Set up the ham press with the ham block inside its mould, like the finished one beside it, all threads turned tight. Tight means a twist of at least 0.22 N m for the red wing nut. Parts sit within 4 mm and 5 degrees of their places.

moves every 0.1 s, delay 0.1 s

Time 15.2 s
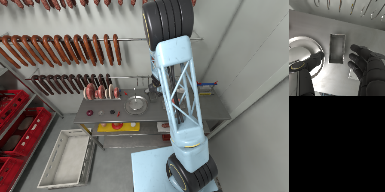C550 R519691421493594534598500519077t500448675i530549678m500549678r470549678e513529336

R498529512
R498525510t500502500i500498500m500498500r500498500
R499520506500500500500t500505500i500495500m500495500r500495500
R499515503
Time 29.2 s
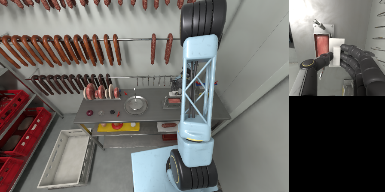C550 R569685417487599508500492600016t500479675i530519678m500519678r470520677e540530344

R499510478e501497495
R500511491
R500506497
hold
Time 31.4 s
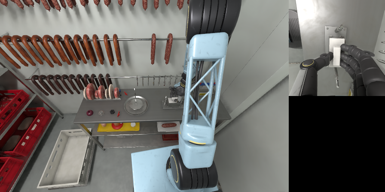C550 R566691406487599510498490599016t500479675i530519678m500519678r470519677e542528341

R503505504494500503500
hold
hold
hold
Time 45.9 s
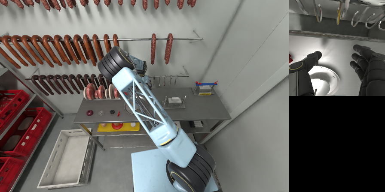C550 R496703449507599507599492511092t500442676i530556678m500557678r470555678e470569350

R481492497499479501500t500505500i500489500m500489500r500489500e504490495
R479495499499479501500t500506500i500488500m500488500r500488500
R478498500499479501500t500508500i500488500m500488500r500488500
R478499501500480501500t500510500i500488500m500488500r500488500
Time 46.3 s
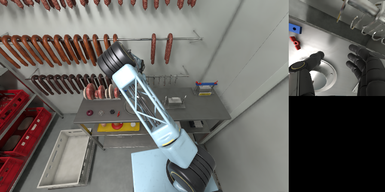C550 R486699448503600508590494543068t500449676i530541678m500541678r470540678e472564347

R479499501500480502500t500511500i500495500m500494500r500495500
R479499501500480502500t500512500i500495500m500495500r500495500
R479499502499480501500t500508500i500499500m500499500r500500501
R478499501499479501500t500506499i500494499m500494499r500495499
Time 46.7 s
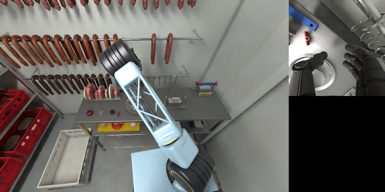C550 R479698448500600509577495564050t500460676i530533678m500533678r470532678e474562348

R478499501499479501500t500501500i500498500m500498500r500499500
R478500501500480502500t500504500i500498500m500498500r500499500
R478500501500480501500t500506499i500498500m500497500r500497500
R478500502499480501500t500515496i500493498m500492498r500492498e501504505
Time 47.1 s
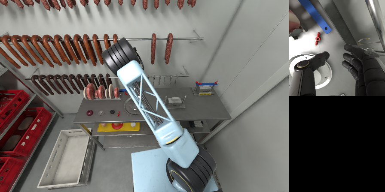C550 R468698449496600507552496585040t500466676i530530678m500530678r470530678e477562350

R479500502499479501500t500501500i500501500m500501500r500501500
R478501502499479501500t500498501m500503500
R478501502499480501500i500504501m500504501r500504501
R477501501499480501500
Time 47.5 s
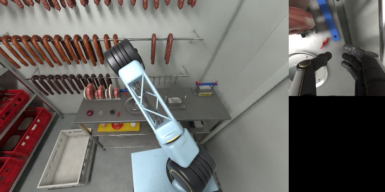C550 R461699449494600505529497596033t500471675i530528678m500528678r470528678e477564352

R478502502499480501500
R479502502499480501500
R478502502499483501500
R478502502499487500500
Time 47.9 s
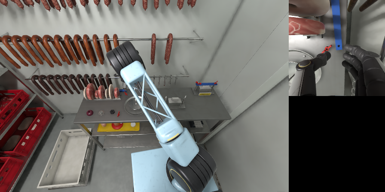C550 R452699450492600501501499600037t500469676i530530678m500529678r470529678e478567355

R485501501
R494500500500498500500
R501500500
R501500500500500501500
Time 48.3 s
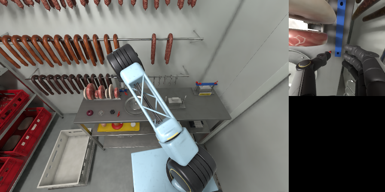C550 R446700451492600499489500599037t500469676i530530678m500529678r470529678e477570356

hold
hold
hold
R492504502500500498500
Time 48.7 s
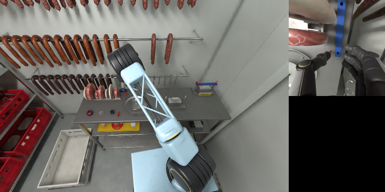C550 R446700451491600499489500599037t500469676i530530678m500529678r470529678e477570356

R485511504500500496500
R484519503500500495500
R491523502501501496500t500501500i500499500m500498500r500498500e484522500
R498521501m500499500r500499500e489517501
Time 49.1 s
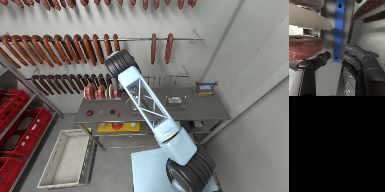C550 R441706452497600499490500599036t500469676i530529678m500529678r470529678e472578357

R499518500t500507498i500497499m500496499r500497499
R500510500t500502500i500498500m500498500r500498500
Rt500504500i500498500m500497500r500497500
Rt500499501i500500501m500500501r500500501
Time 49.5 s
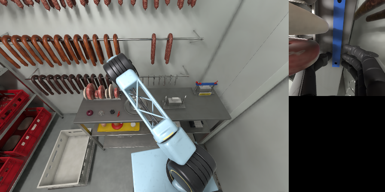C550 R441711452497600500490500599030t500473675i530527678m500526678r470526678e470581357

Ri500499500
Rm500501500r500501500
Rt500503500i500497500m500496499r500497500
Rt500504500i500494500m500494499r500495500
Rt500504500i500491500m500495500
Rt500504500i500495500m500496500r500495500
